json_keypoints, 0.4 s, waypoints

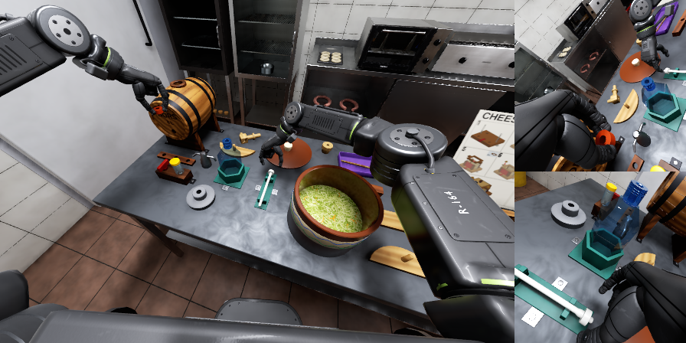R 585 -22 80, -26 -13 -96, 25 95 -20, 36, tips 13 6 105, 13 73 105, 5 36 63, -8 34 56, -18 33 50. L 563 306 303, 0 0 -100, -77 63 0, 16, tips 13 -22 105, 20 -50 106, 6 -52 106, -9 -36 47, -18 -36 43. Base. Head 3 49. Camera 133 7 547, 66 4 -75, 6 -100 0
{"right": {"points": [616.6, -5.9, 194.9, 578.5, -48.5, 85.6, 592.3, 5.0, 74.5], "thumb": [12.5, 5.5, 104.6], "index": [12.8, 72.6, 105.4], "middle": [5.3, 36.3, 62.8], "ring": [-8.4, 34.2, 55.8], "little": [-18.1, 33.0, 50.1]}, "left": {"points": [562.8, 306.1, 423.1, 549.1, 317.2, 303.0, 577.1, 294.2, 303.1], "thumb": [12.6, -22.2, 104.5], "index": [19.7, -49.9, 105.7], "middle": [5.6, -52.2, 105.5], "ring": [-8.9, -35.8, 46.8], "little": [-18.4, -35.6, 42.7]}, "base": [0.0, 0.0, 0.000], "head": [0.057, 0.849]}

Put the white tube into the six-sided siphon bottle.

{"right": {"points": [616.5, -4.6, 185.1, 579.0, -47.2, 75.6, 592.7, 6.3, 64.6], "thumb": [12.6, 5.7, 104.5], "index": [12.8, 72.8, 105.4], "middle": [5.3, 36.2, 62.9], "ring": [-8.4, 34.2, 55.9], "little": [-17.2, 32.8, 49.6]}, "left": {"points": [562.9, 305.5, 423.2, 555.0, 311.7, 303.2, 571.2, 298.4, 303.2], "thumb": [13.3, -37.2, 100.5], "index": [18.7, -44.8, 103.8], "middle": [5.4, -43.3, 101.9], "ring": [-9.1, -36.0, 46.5], "little": [-17.8, -34.8, 43.5]}, "base": [0.2, 0.0, 0.000], "head": [0.056, 0.846]}
